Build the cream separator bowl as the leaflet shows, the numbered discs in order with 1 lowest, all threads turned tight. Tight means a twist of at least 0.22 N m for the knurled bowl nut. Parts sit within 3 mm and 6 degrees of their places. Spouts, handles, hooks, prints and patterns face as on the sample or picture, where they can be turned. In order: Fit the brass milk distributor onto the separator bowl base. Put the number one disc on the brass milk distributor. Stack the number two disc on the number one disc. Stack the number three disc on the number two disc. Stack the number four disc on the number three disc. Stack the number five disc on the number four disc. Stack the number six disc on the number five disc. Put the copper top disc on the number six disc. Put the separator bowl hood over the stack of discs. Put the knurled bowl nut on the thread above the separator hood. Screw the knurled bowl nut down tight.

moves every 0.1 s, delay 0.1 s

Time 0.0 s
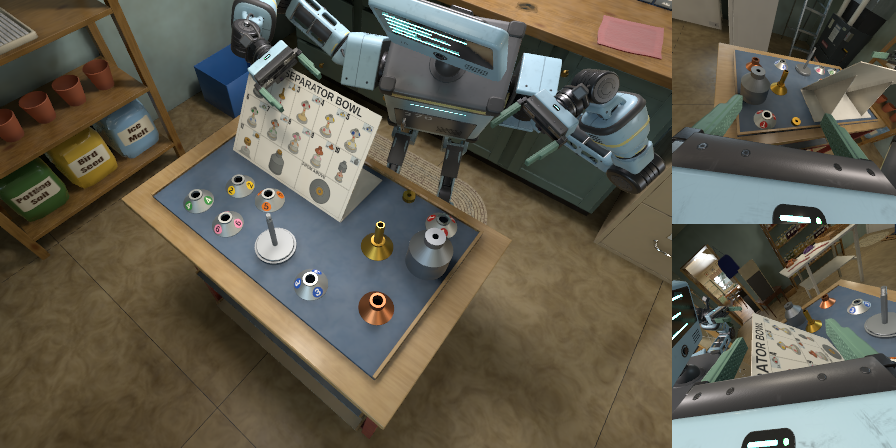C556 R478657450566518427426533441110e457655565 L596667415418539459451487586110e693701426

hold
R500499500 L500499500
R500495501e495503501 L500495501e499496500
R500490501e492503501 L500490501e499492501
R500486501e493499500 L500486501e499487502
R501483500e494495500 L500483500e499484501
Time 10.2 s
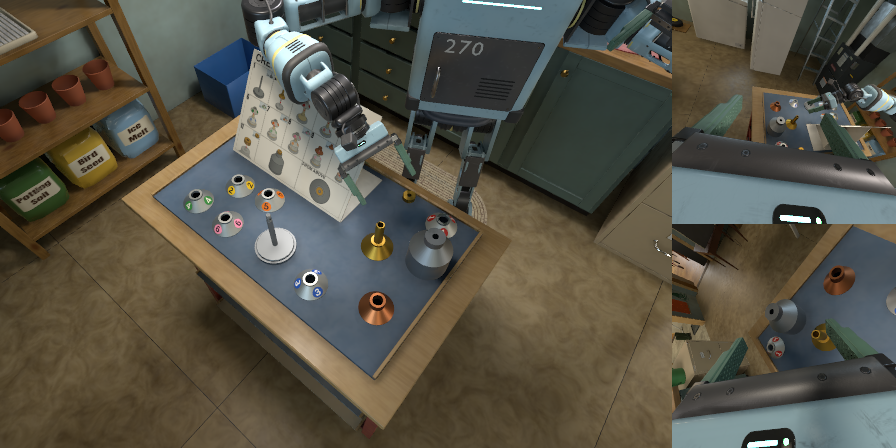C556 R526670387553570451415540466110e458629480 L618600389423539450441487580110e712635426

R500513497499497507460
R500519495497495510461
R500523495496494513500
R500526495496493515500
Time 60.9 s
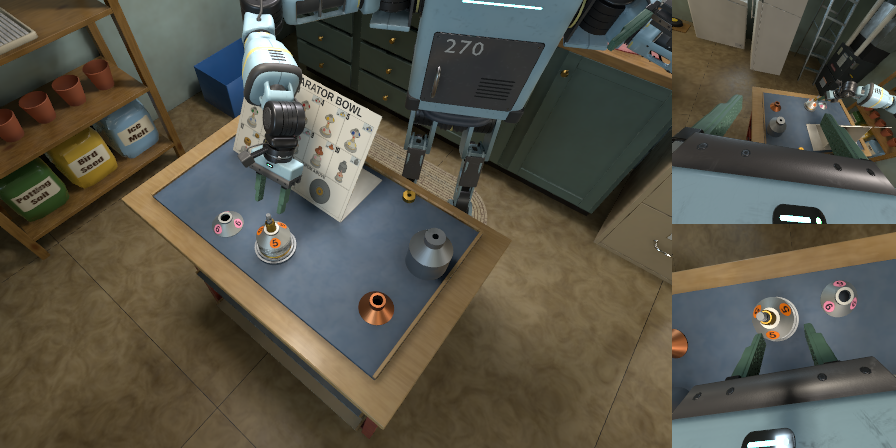C556 R458692395475591467419499558055e456626484 L618600389423539450441487580110e712635426

R461519516495514505500e496504514
R456524505496514504500
R455523499495513504500
R458524499496512505500
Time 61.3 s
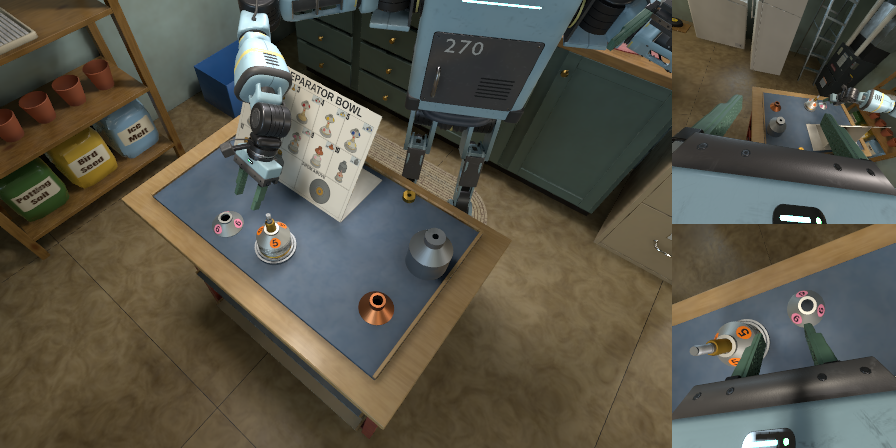C556 R441700401462586467433499574055e453628492 L618600389423539450441487580110e712635426

R462521500496511504500
R471515500497509503500
R481510499498506502500
R492505499
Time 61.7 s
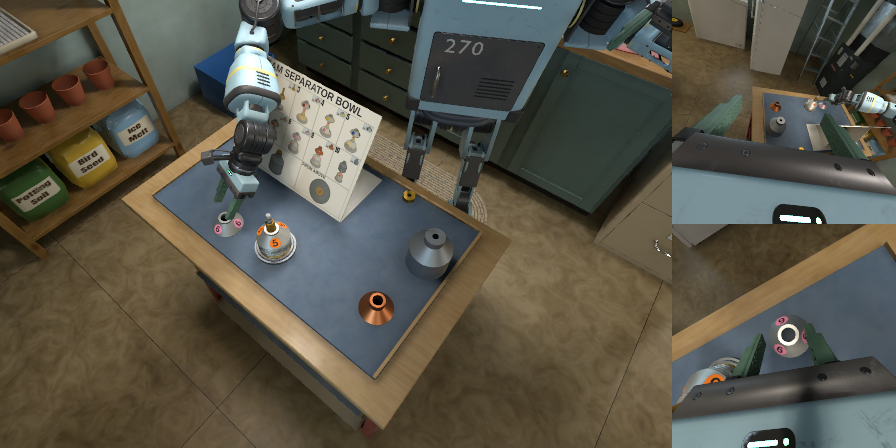C556 R426708401453583469445500583055e454632489 L618600389423539450441487580110e712635426

R497502500
R499500500500500501500
hold
R501500500
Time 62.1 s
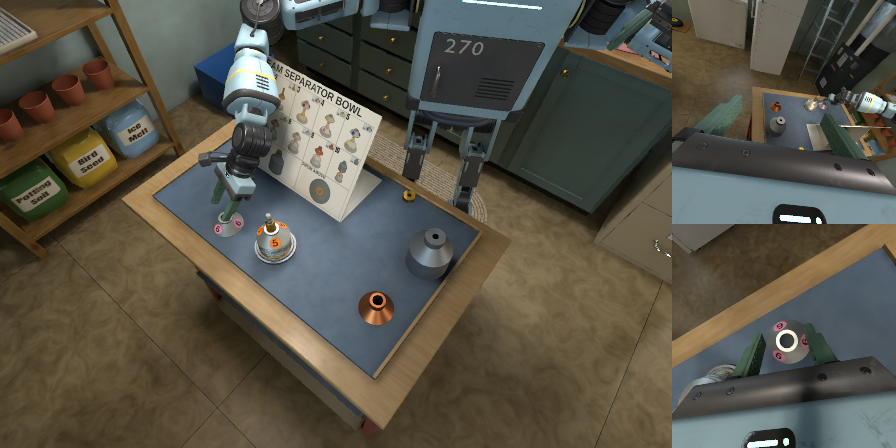C556 R424709401452582469446500584055e455633488 L618600389423539450441487580110e712635426

R501501500
R500508500
R500515500
R500517499
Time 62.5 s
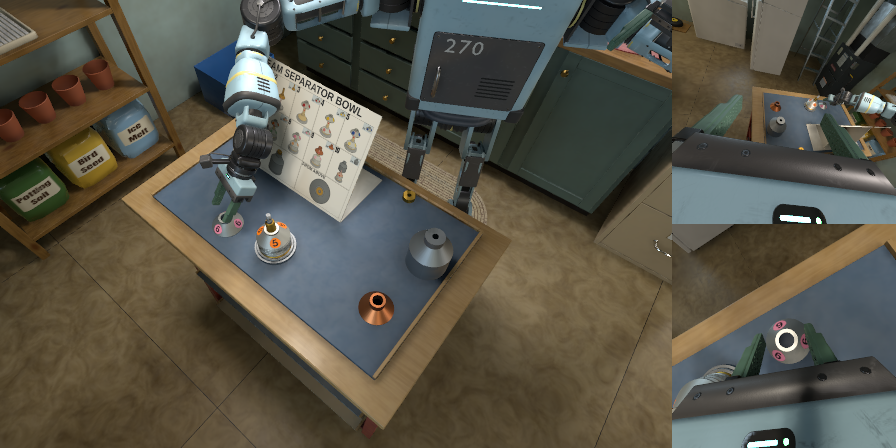C556 R424712401452582469446500584055e455634488 L618600389423539450441487580110e712635426

R500515499e502503494
R500509500e501500496
R500503500
hold
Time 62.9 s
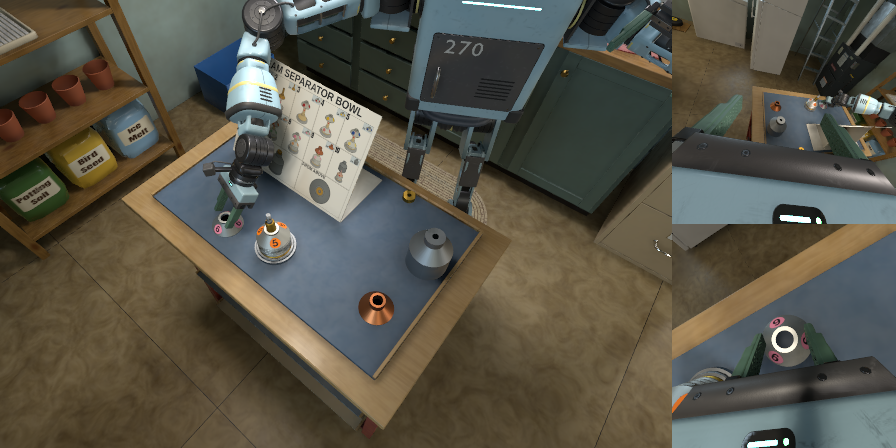C556 R424717400452582469446500584055e456636485 L618600388423539450441487580110e712636426

R500501500500500500460
R500501500500500500460
R500500500500500500460
R500500500500500500490
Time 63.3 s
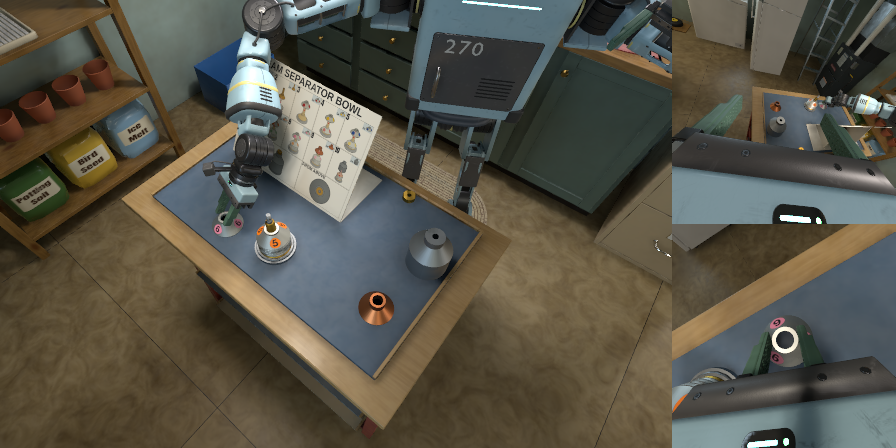C556 R424717400452582469446500584035e456636485 L618600389423539450441487580110e712635426

R500499500500500500490
R500491500500500500490
R502480499500498500500
R507471496500494500500
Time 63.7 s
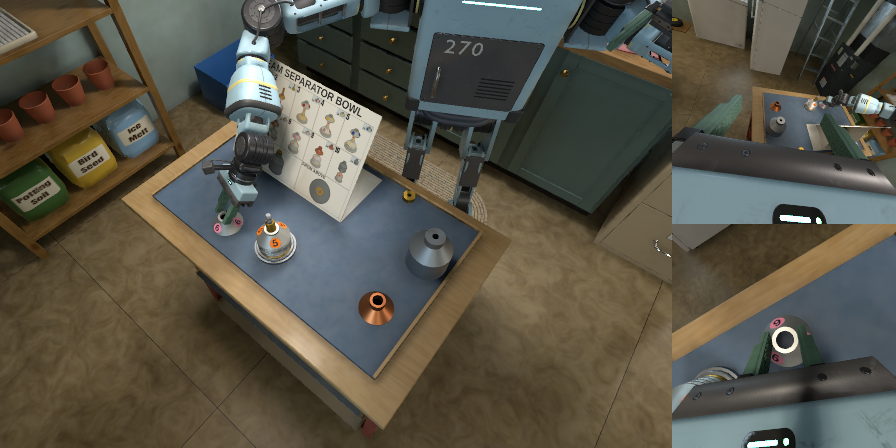C556 R425714400452582468445500584035e455635486 L618600388423539450441487580110e712635426

R512466493500489500500
R516465490500485500500
R519465488500483499500
R521466488500482499500
